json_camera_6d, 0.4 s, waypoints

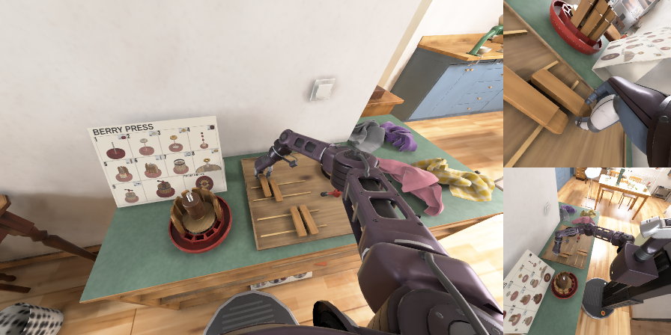R 46 41 719, -1 66 75, -98 16 -15, 13, tips 13 21 104, 13 57 105, 6 37 60, -8 34 53, -18 33 48. Base. Camera 1383, 0 -68 -74
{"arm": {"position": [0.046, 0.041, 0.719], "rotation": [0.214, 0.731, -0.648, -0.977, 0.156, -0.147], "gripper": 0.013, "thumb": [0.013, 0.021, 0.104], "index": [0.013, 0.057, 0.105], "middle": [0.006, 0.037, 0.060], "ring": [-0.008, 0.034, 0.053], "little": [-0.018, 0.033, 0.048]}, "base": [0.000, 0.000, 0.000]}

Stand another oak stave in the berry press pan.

{"arm": {"position": [0.057, -0.010, 0.583], "rotation": [0.212, 0.804, -0.555, -0.977, 0.160, -0.142], "gripper": 0.000, "thumb": [0.013, 0.025, 0.104], "index": [0.013, 0.054, 0.105], "middle": [0.005, 0.036, 0.060], "ring": [-0.008, 0.034, 0.053], "little": [-0.017, 0.033, 0.048]}, "base": [0.000, 0.000, 0.000]}
